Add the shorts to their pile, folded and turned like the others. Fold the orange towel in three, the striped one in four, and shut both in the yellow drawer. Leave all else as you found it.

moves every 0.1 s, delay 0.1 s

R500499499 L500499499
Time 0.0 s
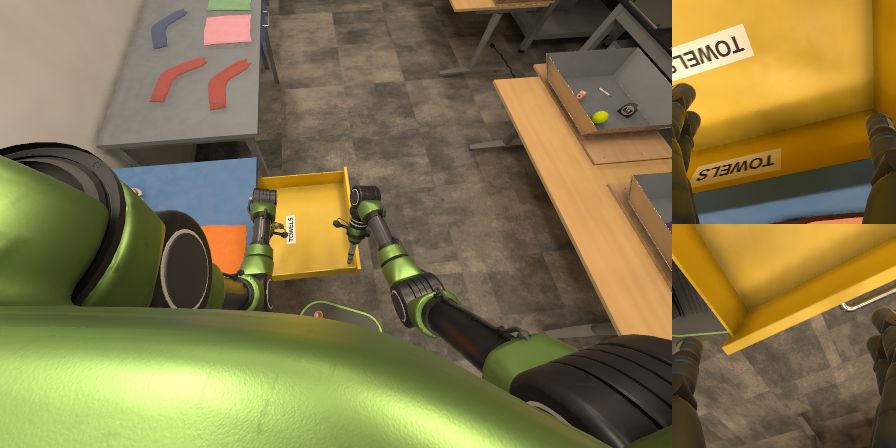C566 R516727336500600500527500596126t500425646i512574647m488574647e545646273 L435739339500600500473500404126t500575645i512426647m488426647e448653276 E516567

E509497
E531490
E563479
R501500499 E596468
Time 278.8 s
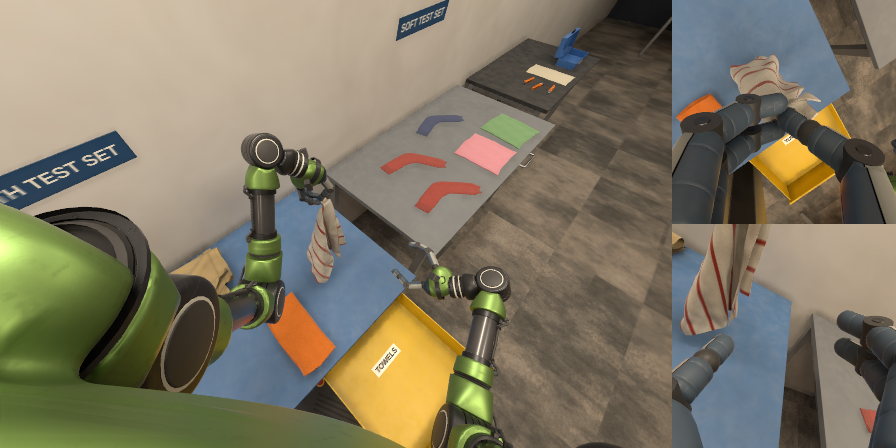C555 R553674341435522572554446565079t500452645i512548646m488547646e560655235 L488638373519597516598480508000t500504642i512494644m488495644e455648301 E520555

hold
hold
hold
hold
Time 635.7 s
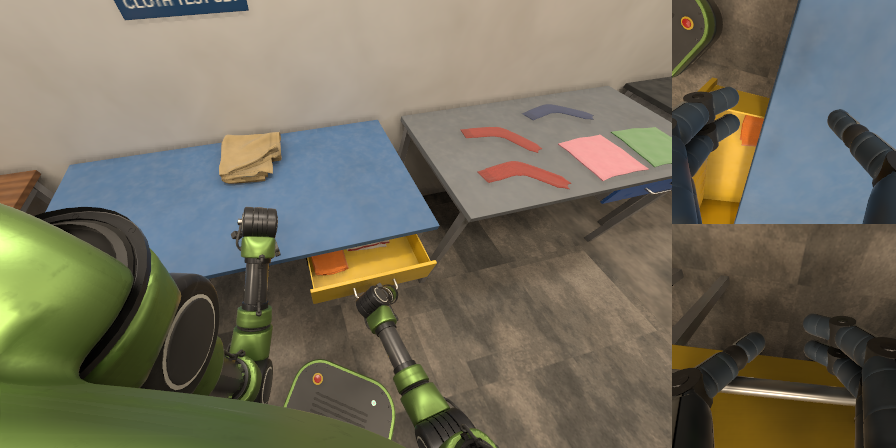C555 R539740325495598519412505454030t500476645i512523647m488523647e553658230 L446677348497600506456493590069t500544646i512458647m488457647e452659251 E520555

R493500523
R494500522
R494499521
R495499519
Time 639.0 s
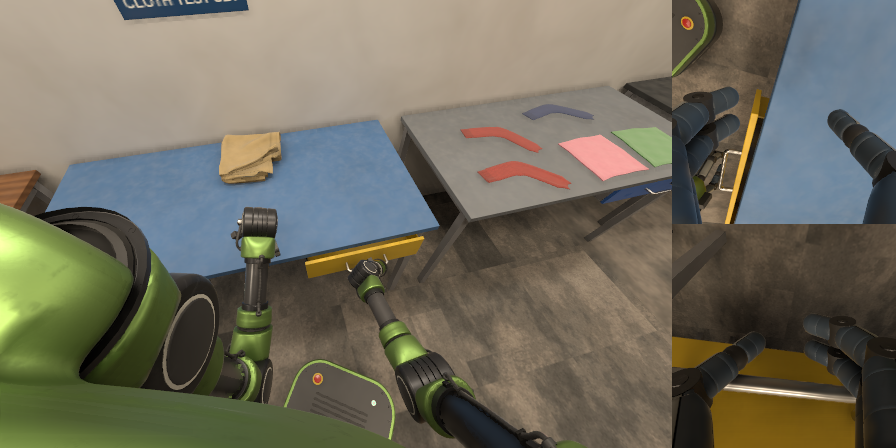C555 R532740350492595529412507454029t500477645i512523647m488523647e546652251 L446677348497600506456493590069t500544646i512458647m488457647e453659251 E520555

R499498506
R499498505
R499499505
R499499504
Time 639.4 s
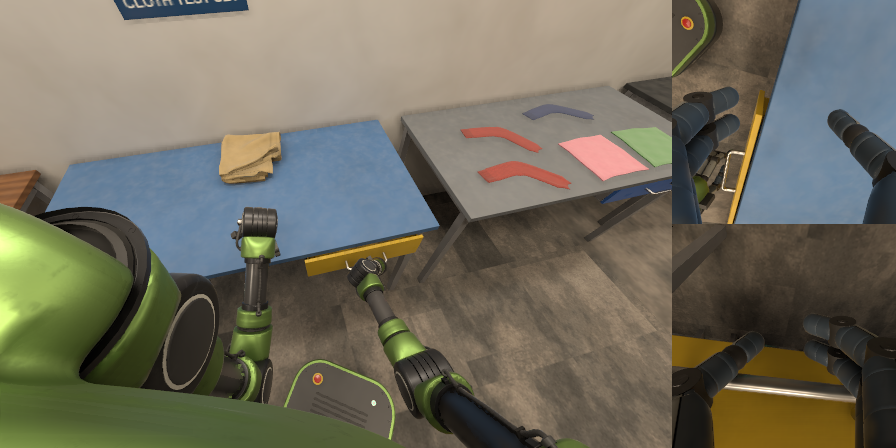C555 R532740352492595530412507454030t500476646i512523647m488523647e545652253 L446677348497600506456493590069t500544646i512458647m488457647e453659251 E520555

R499499504
R499498504
R499498504
R499498504
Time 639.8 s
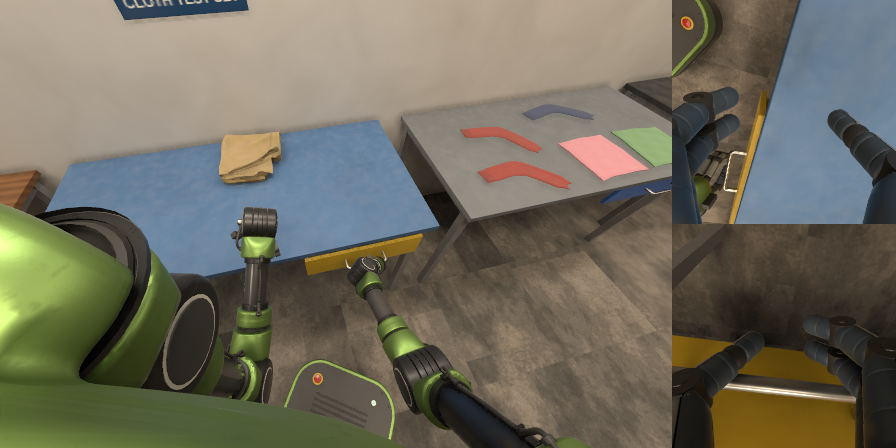C555 R531740353492595530412507454030t500475646i512523647m488523647e545651254 L446677348497600506456493590069t500544646i512458647m488457647e453659251 E520555

R499499504
R499499504
R499499504
R499498504
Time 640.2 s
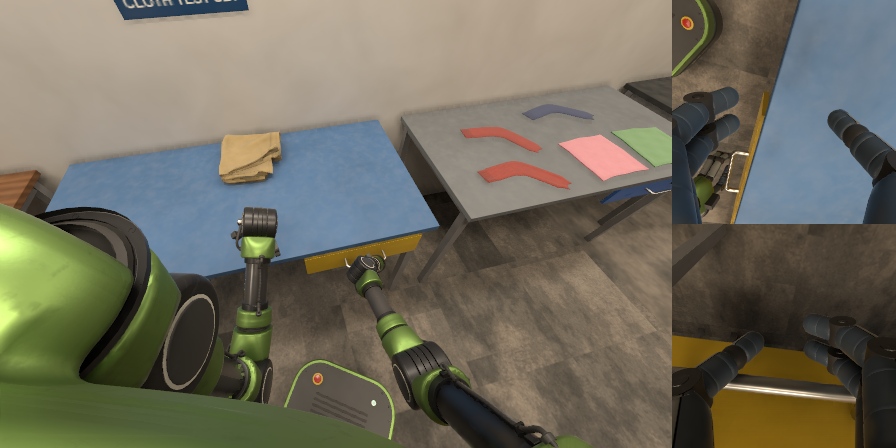C555 R531740355492595530412507454030t500475646i512523647m488523647e544650256 L446677348497600506456493590069t500544646i512458647m488457647e453659251 E520555

R499498504t500500499
R499498504t500501500
R499498504t500501500
R499498504t500500501
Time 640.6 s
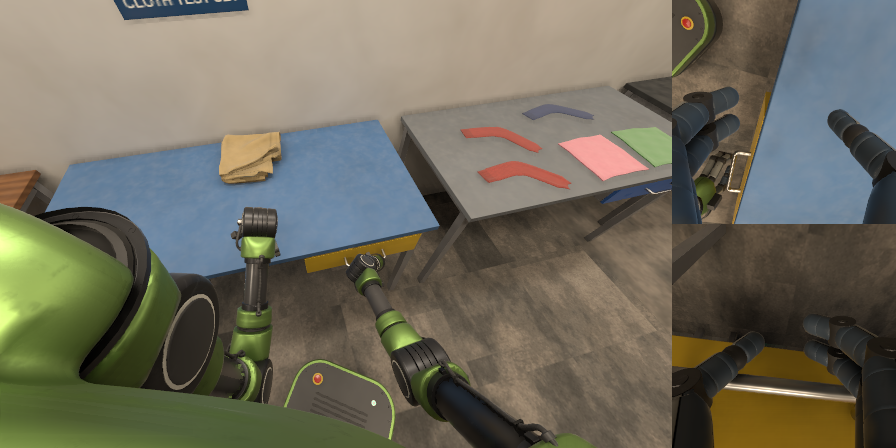C555 R531740356492595530411507454030t500476645i512523647m488523647e544649257 L446677348497600506456493590069t500544646i512458647m488457647e453659251 E520555

R499499504
R499499504t500499500
R499499504
R499499504
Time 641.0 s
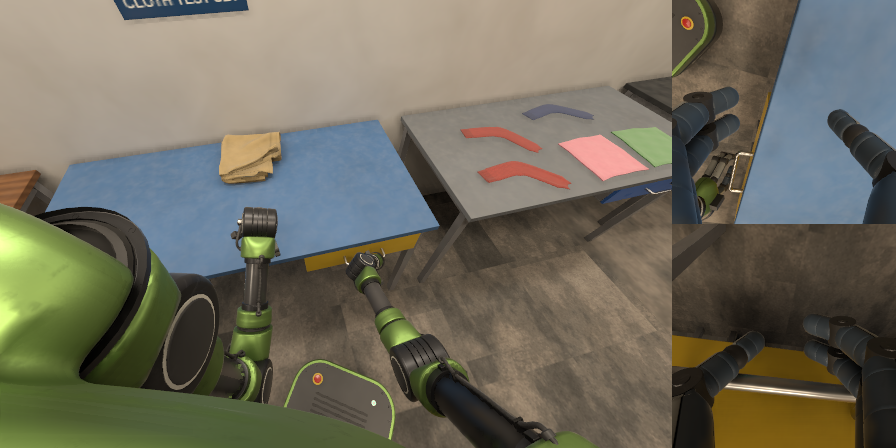C555 R530739358492595530412507454030t500476646i512523647m488523647e543648259 L446677348497600506456493590069t500544646i512458647m488457647e452659251 E520555

R499499503
R500499502
R500499502
R499499503t500501500
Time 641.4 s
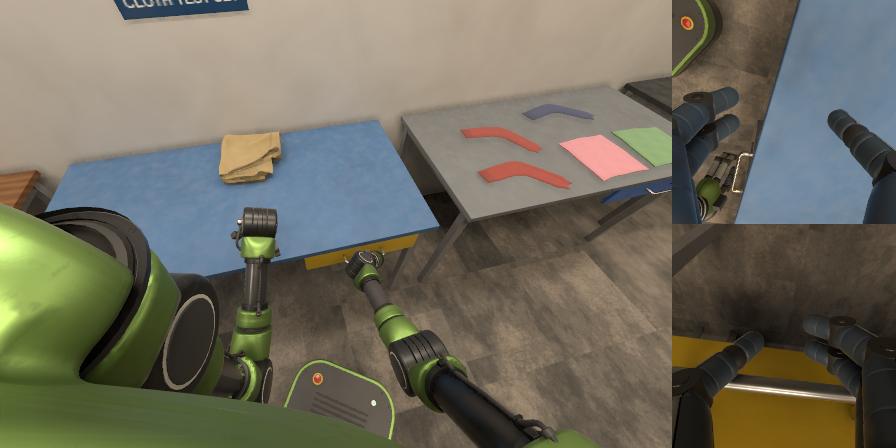C555 R530739359492595530412508454031t500475646i512523647m488523647e543648261 L446677348497600506456493590069t500544646i512458647m488457647e453659250 E520555

R499499503
R499499504
R499499504
R498499505
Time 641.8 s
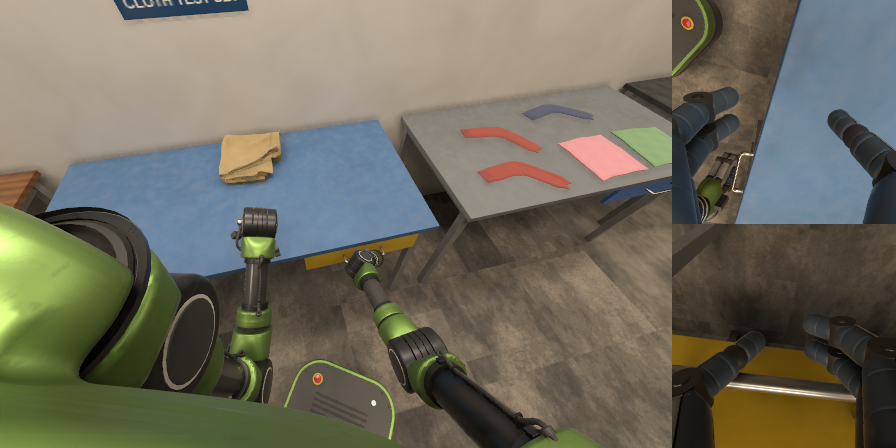C555 R530740360493595530411508454029t500477645i512523647m488523647e542647262 L446677348497600506456493590069t500544646i512458647m488457647e453659251 E520555

R498499506t500499500
R500500499500500500500
R500499499500499500500t500498500
hold
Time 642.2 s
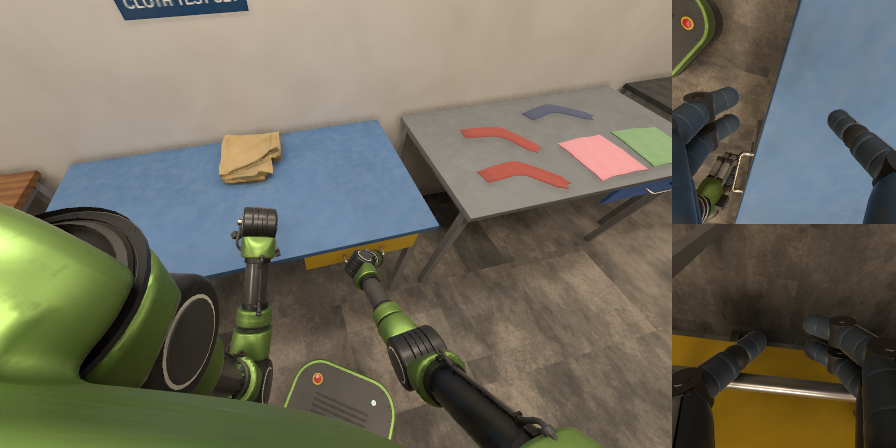C555 R530740360493595531411508455029t500477645i512523647m488523647e542647263 L446677349497600506456493590069t500544646i512458647m488457647e452659251 E520555

Rt500498501
hold
Rt500498501
Rt500496500i500502500m500502500
R501498495
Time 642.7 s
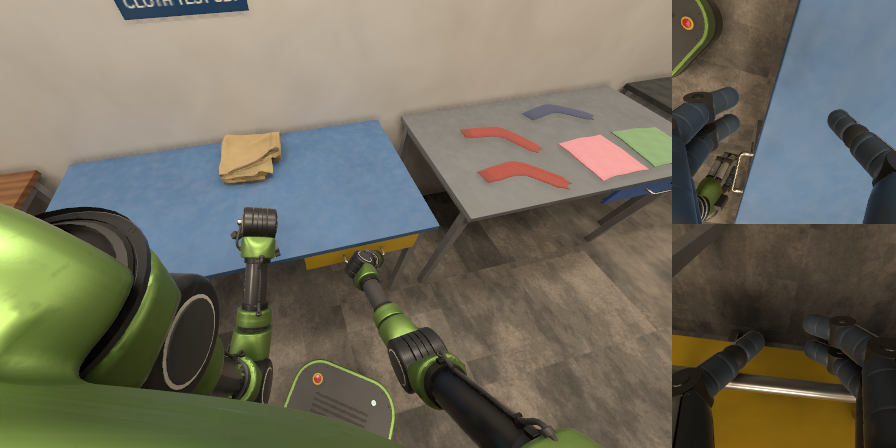C555 R530740359493595531411508454031t500476646i512523647m488523647e542647262 L446677348497600506456493590069t500544646i512458647m488457647e453659251 E520555

R502497489499499500500t500496500m500502500
R504496482t500494500i500503500m500503500
R505495478498499500500t500497500m500503500
R507494475t500498500i500504500m500504500
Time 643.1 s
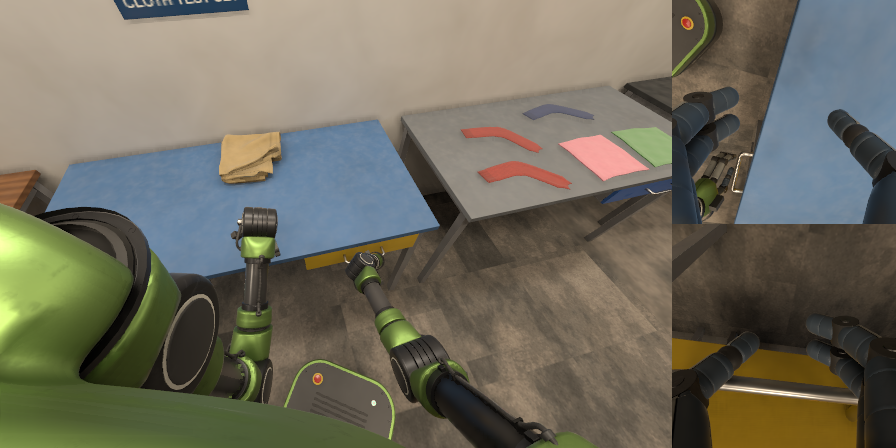C555 R531739355493595529412508454039t500470646i512526647m488526647e544650256 L446677348497600506456494590069t500544646i512458647m488457647e453659250 E520555

R507493475498499500500t500499500
R507492475499498500500t500498500i500504500m500504500
R507489475499496499500
R507486475499495499500t500497500i500504500m500504500
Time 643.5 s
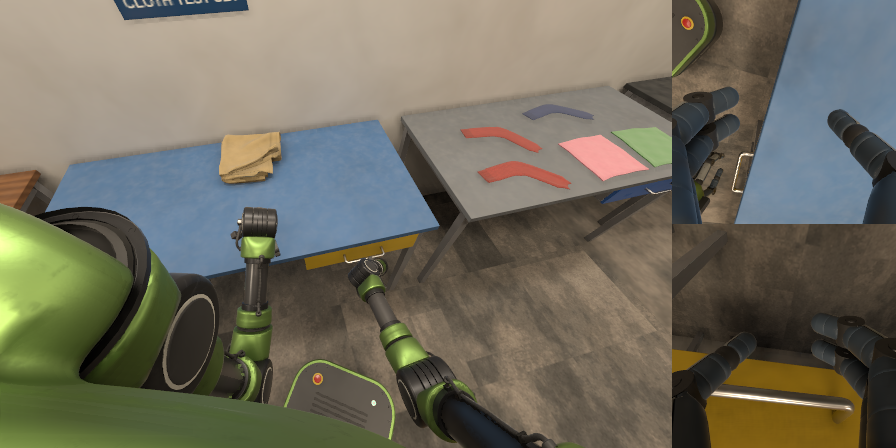C555 R533736347492596528413507452044t500469646i512530647m488530647e548654246 L446677348497600506456493590069t500544646i512458647m488457647e453659251 E520555

R507482475499495498500t500498500i500502500m500502500
R507478475499495498500t500496500i500504500m500504500
R506475476499494498500t500498500i500502500m500502500
R507473476499494498500t500496500i500505500m500505500
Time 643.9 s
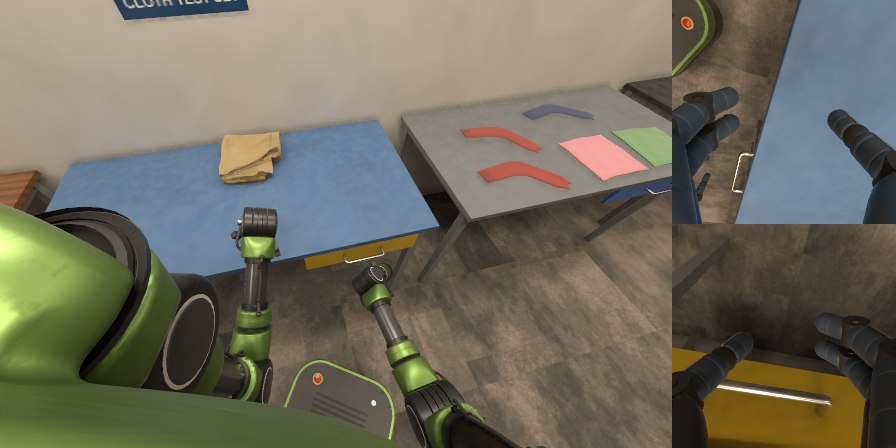C555 R535730339493596526416508446051t500465646i512533647m488533647e551657236 L446677348497600506456493590069t500544646i512458647m488457647e453659251 E520555

R507471477499494498500t500498500i500502500m500502500
R507469477499494498500t500495500i500505500m500505500
R507468477498494498500t500498500i500502500m500502500
R507468477498494499500t500495500i500505500m500505500
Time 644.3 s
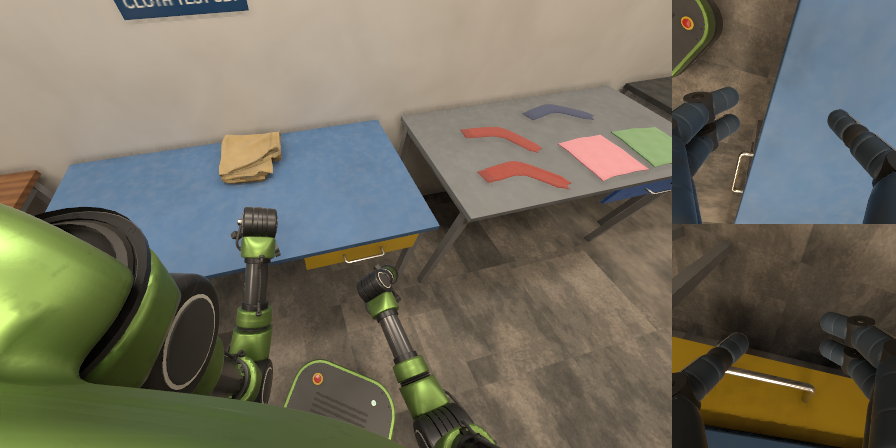C555 R538720332493597525420510441058t500462646i512537647m488537647e554658226 L446677348497600506456493590069t500544646i512458647m488457647e453659251 E520555

R507469477499494499500t500498500i500502500m500502500
R507470478499494498500t500495500i500505500m500505500
R507470478499495498500t500498500i500502500m500502500
R508470479499495498500t500495500i500505500m500505500
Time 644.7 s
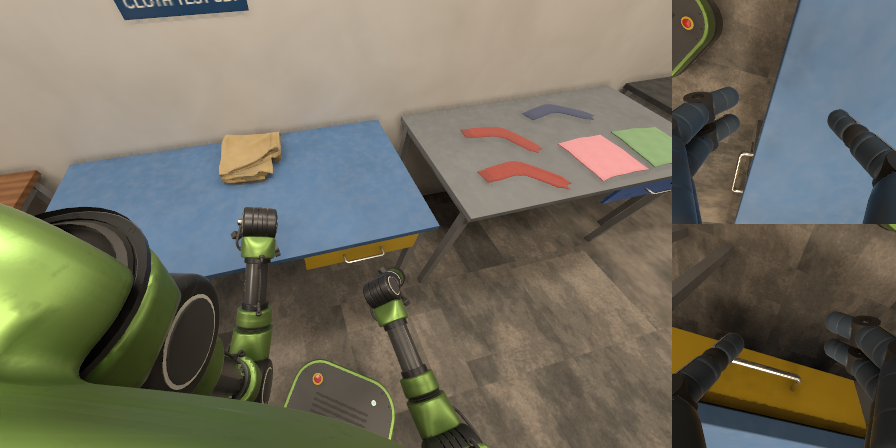C555 R540710325494597523424510435066t500458646i512541647m488541647e557659219 L446677348497600506456493590069t500544646i512458647m488457647e452659251 E520555

R509471479499495499500t500498500i500502500m500503500
R509471481499495499500t500495500i500505500m500505500
R510472481499495499500t500498500i500503500m500503500
R509472483499496499500t500495500i500505500m500505500
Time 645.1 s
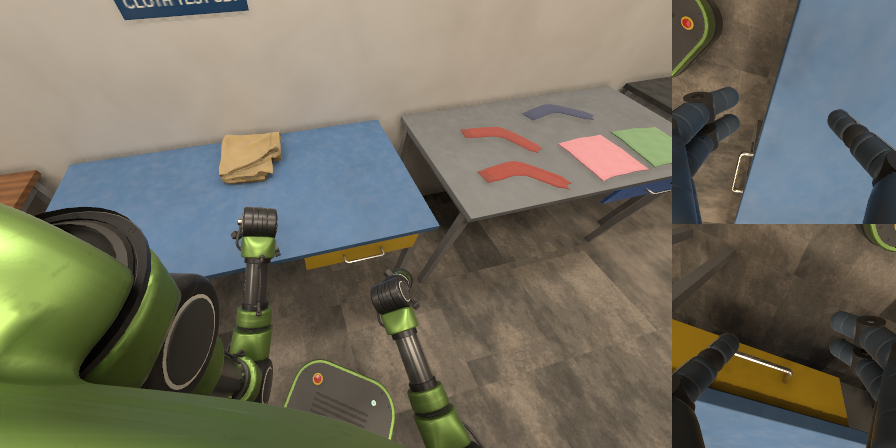C555 R543701319494597522428510431074t500454646i512545647m488545647e559659213 L446677348497600506456493590069t500544646i512458647m488457647e452659251 E520555

R510473484500496499500t500497500i500503500m500503500
R509474485500496499500t500495500i500505500m500505500
R509475486500496499500t500497500i500503500m500503500
R508476487499496499500t500495500i500505500m500505500
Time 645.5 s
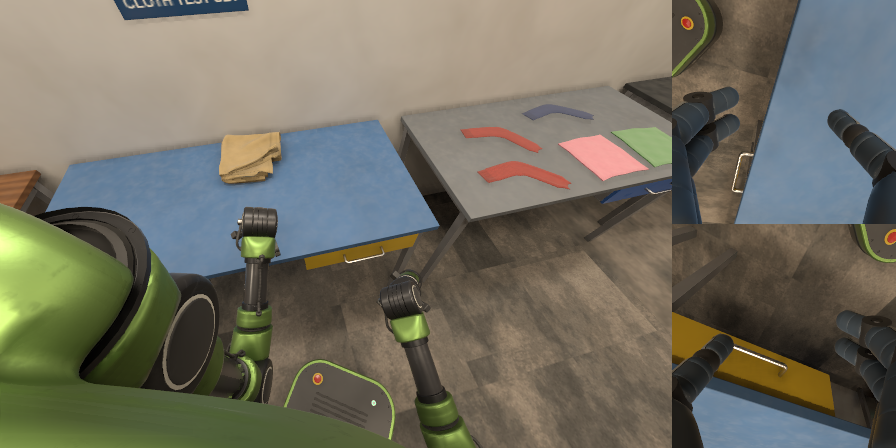C555 R546692314494598521432511428083t500450646i512549647m488549647e560658208 L446677348497600506456493590069t500544646i512458647m488457647e452659251 E520555

R508478488499497499500t500497500i500503500m500503500
R507480489499497499500t500497500i500503500m500503500
R507482490500497499500
R504487493
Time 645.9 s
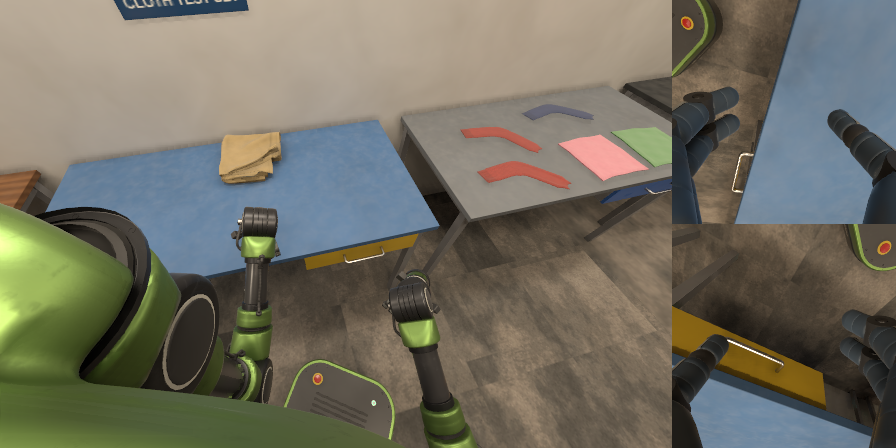C555 R548686311494598520434511425089t500446646i512552647m488553647e560658206 L446677348497600506456493590069t500544646i512458647m488457647e452659251 E520555

hold
R501497498
hold
hold
hold
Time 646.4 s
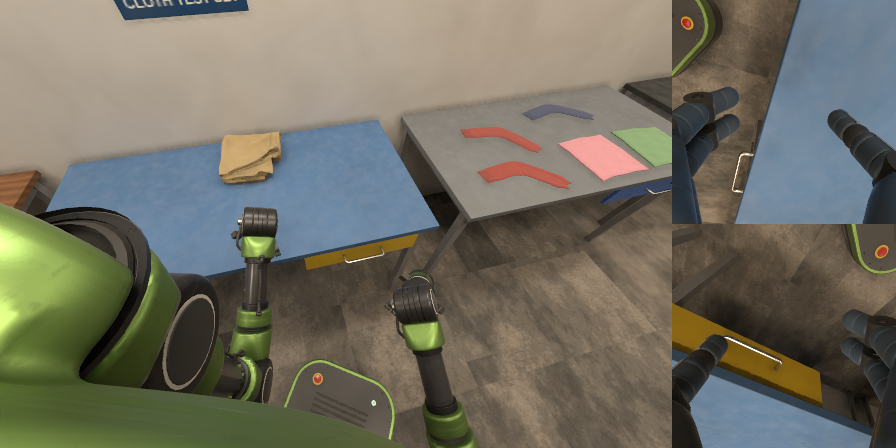C555 R549684310494598520435511425090t500446646i512553647m488553647e560658206 L446677348497600506456493590069t500544646i512458647m488457647e452659251 E520555

hold
R501499498
hold
hold
R500500499
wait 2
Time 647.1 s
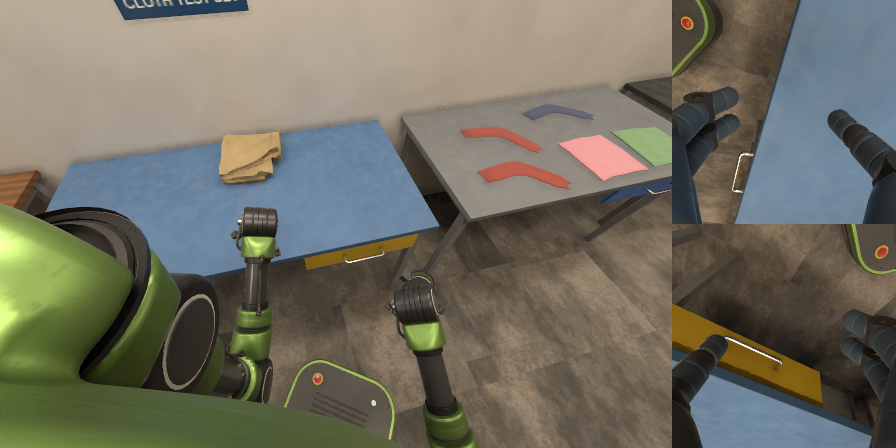C555 R549684310494598520435511425090t500446646i512553647m488553647e560658205 L446677348497600506456493590069t500544646i512458647m488457647e452659251 E520555

hold
hold
hold
hold
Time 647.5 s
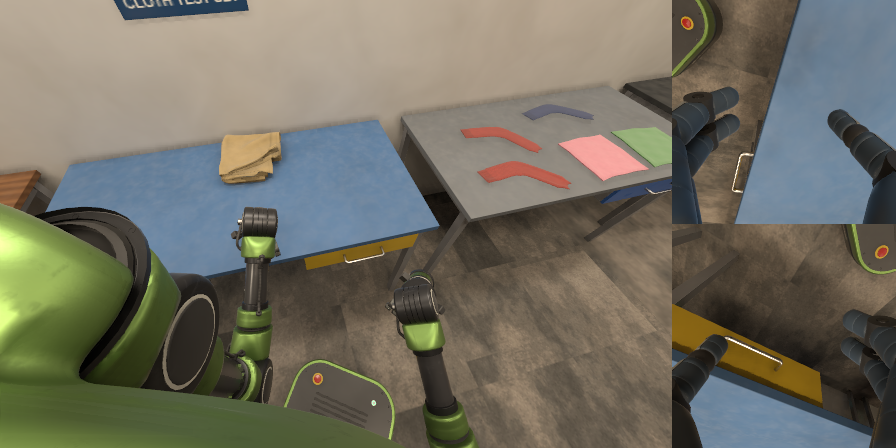C555 R549684310494598520435511425090t500446646i512553647m488553647e560658205 L446677348497600506456493590069t500544646i512458647m488457647e452659251 E520555

hold
hold
hold
hold
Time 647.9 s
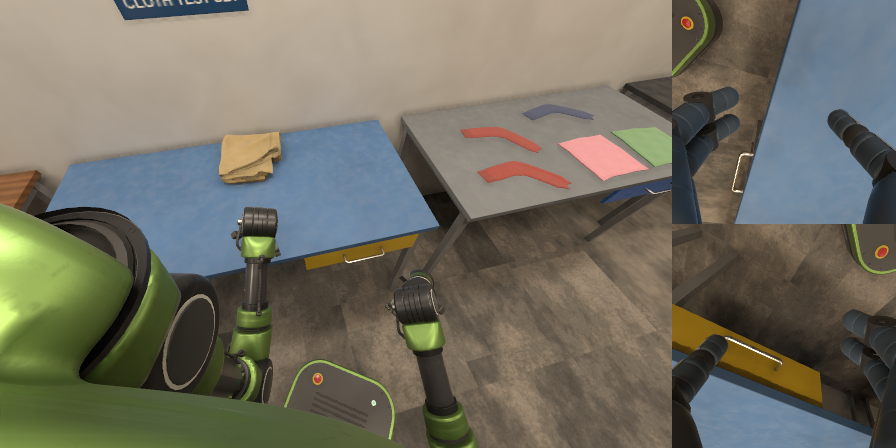C555 R549684310494598520435511425090t500446646i512553647m488553647e560658205 L446677348497600506456493590069t500544646i512458647m488457647e452659251 E520555

done
